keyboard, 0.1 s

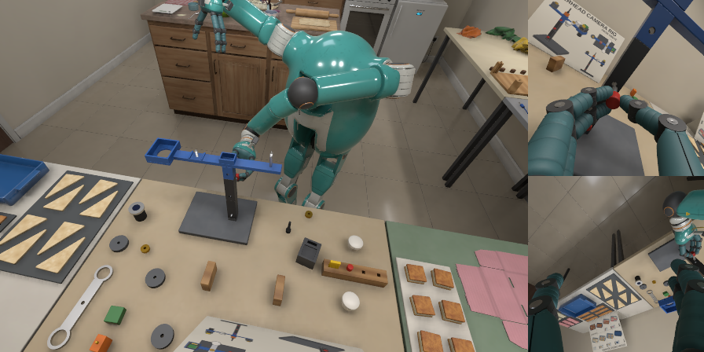R -181 351 962, -19 96 -19, 70 0 -71, 126, tips 0 -75 146, 12 74 147, -12 74 147. L -65 647 613, -18 2 -98, -86 -50 15, 7, tips 0 12 145, 12 -12 146, -12 -13 146. Base. Camera 805, 3 73 68, 100 -4 0

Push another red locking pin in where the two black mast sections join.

L> a2 s5 x7
